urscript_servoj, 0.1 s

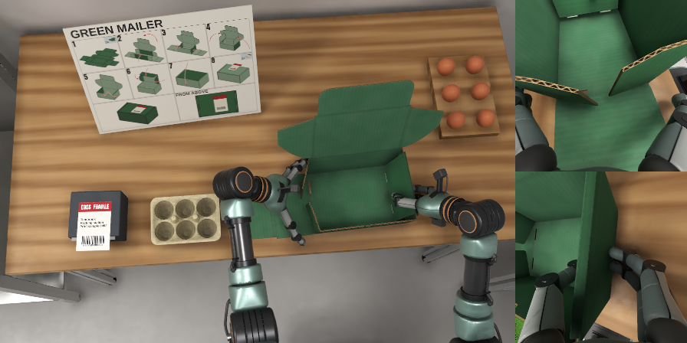R joints 19 -6 105 17 -95 92, 589 -122 43, 45 39 -80, 17 -92 -35, 26, tips 0 -23 146, 12 20 147, -12 20 147. L joints 40 5 62 54 -103 -3, 600 109 24, -6 -75 -66, -98 16 -9, 126, tips 0 102 126, 12 -102 129, -12 -101 129. Torso joints 620. Base. Camera 296 260 1322, 29 -3 -96, -9 -100 0
servoj([0.3354, -0.0964, 1.8402, 0.3020, -1.6622, 1.6049]) # right
rq_move(203) # right
set_thumb([0.000, -0.023, 0.146]) # right
set_index([0.012, 0.020, 0.147]) # right
set_middle([-0.012, 0.020, 0.147]) # right
servoj([0.6955, 0.0932, 1.0841, 0.9449, -1.8040, -0.0489]) # left
rq_move(0) # left
set_thumb([0.000, 0.102, 0.126]) # left
set_index([0.012, -0.102, 0.129]) # left
set_middle([-0.012, -0.101, 0.129]) # left
set_torso([0.620])
set_base([0.000, 0.000, 0.0000])

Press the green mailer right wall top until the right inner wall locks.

servoj([0.3357, -0.0958, 1.8387, 0.3032, -1.6611, 1.6054]) # right
rq_move(208) # right
set_thumb([0.000, -0.021, 0.145]) # right
set_index([0.012, 0.019, 0.147]) # right
set_middle([-0.012, 0.018, 0.146]) # right
servoj([0.6391, 0.0819, 1.1826, 0.9474, -1.7674, 0.0639]) # left
set_thumb([0.000, 0.102, 0.125]) # left
set_middle([-0.012, -0.102, 0.129]) # left
